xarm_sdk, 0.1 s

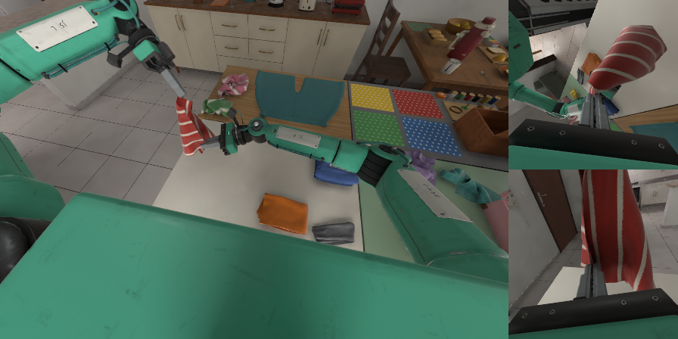R 482 279 1021, -26 93 -27, 96 27 0, 2. L 521 319 1199, -33 -61 -73, 79 25 -56, 2. Base. Head 12 58. Camera 123 17 1501, 51 11 -85, 21 -98 0
right.set_servo_cartesian([482.1, 278.6, 1020.7, 179.6, -74.4, 106.3])
right.set_gripper_position(14)
left.set_servo_cartesian([520.9, 319.1, 1198.7, -142.2, 23.4, 124.6])
left.set_gripper_position(12)
base.move(0.0, 0.0, 0.0)
head.move(11.9, 58.0)

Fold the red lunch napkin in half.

right.set_servo_cartesian([479.0, 266.7, 1028.6, 179.0, -69.3, 105.3])
right.set_gripper_position(0)
left.set_servo_cartesian([517.3, 326.7, 1198.6, -142.1, 18.9, 129.9])
left.set_gripper_position(0)
base.move(-0.1, 0.0, 0.0)
